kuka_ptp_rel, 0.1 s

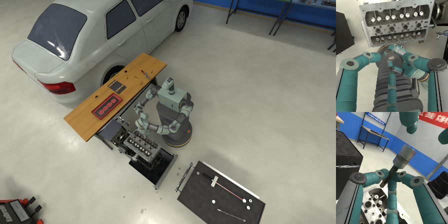R joints 37 32 -45 132 27 -52 144, 527 -16 1139, 74 67 0, 67 -74 -4, 3, tips 0 -15 146, 2 5 144, -7 5 143. L joints 105 8 -70 71 151 -139 -127, 530 -10 1237, 6 -11 -99, 37 -92 12, 49, tips 0 32 146, 28 -16 146, -28 -16 146. Torso joints 417. Base. Camera 759 556 2515, -37 -33 -87, -55 83 -9

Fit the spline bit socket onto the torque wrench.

R: PTP_REL {A1 -0.02, A2 0.02, A3 0.02, A4 0.07, A5 0.00, A6 -0.05, A7 0.03}
R: GRIP(35.5)
L: PTP_REL {A1 0.27, A2 1.12, A3 -0.61, A4 0.84, A5 1.11, A6 -0.42, A7 0.16}
